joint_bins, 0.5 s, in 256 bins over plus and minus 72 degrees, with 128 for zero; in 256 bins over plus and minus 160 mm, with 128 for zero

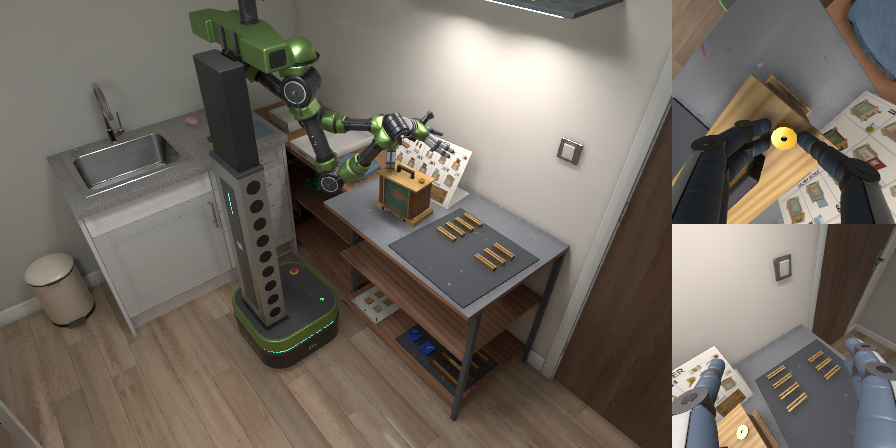R joints 56 10 133 57 -94 77, 472 -559 450, 71 -50 -50, -57 -82 0, 126, tips 0 -75 146, 12 74 147, -12 74 147. L joints -56 45 50 -39 -99 -87, 492 -262 208, -1 -1 -100, 74 67 -2, 27, tips 0 23 145, 12 -22 146, -12 -22 147. Torso joints 734. Base. Camera -762 -1573 1331, 45 63 -63, 79 -61 -4

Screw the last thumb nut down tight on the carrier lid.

128 128 128 128 128 128 255 128 128 128 128 128 128 128 128 128 128 129 126 128 126 132 61 128 129 128 128 128 128 128 127 127 128 128 128 128
